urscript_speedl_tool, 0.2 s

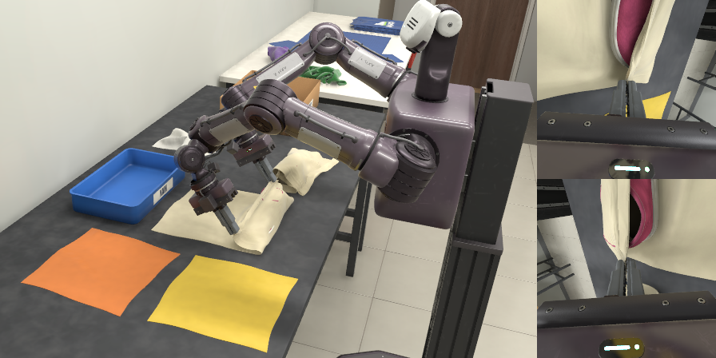R 51 766 1513, 54 82 -17, -78 57 25, 2. L -44 796 1283, 55 82 -17, 78 -57 -25, 2. Base. Camera 845, 3 45 89, 100 -6 0

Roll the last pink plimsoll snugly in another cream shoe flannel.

speedl(in_tool([-0.002, 0.005, 0.001, 0.00, 0.00, 0.00]), a=5) # right
rq_move(255) # right
speedl(in_tool([-0.002, -0.003, 0.002, 0.00, 0.00, 0.00]), a=5) # left
rq_move(255) # left
set_base([0.000, 0.000, 0.00])
